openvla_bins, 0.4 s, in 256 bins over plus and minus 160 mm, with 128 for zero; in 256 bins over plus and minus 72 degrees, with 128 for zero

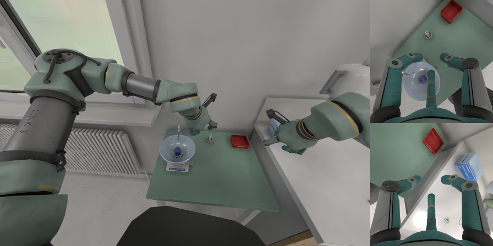R 345 69 460, 16 34 93, 97 -25 -7, 47, tips 0 -32 146, 27 15 146, -27 16 146. L 75 14 524, 33 33 89, 91 15 -39, 41, tips 0 29 147, 25 -15 146, -25 -14 146. Base. Camera 608, 0 -78 -62

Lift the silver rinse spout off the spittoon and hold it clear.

127 128 128 128 128 128 84 128 128 128 128 128 128 128 128 128 127 128 127 128 128 128 75 128 128 128 128 128 128 128 128 128 160 148 146
